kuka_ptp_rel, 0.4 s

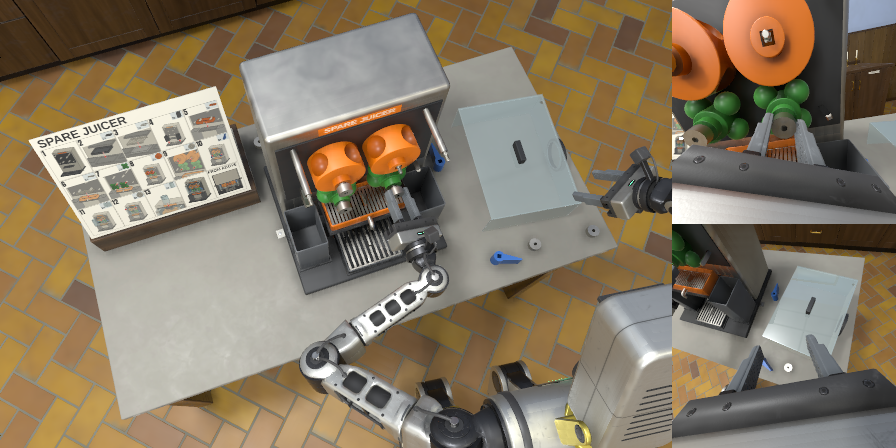R joints 46 42 -14 118 66 -100 9, 480 -213 336, 54 36 -76, 56 -83 0, 60. L joints 50 44 -71 117 -29 -75 64, 562 184 285, 99 13 0, 12 -91 -39, 31. Torso joints 406. Base. Camera 133 408 1430, 32 -6 -95, -20 -98 0

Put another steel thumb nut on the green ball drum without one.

R: PTP_REL {A1 0.07, A2 -0.02, A3 -0.02, A4 -0.02, A5 0.00, A6 -0.04, A7 0.02}
L: PTP_REL {A1 10.99, A2 1.59, A3 -12.83, A4 -0.02, A5 3.18, A6 -3.54, A7 -41.65}
L: GRIP(21.0)
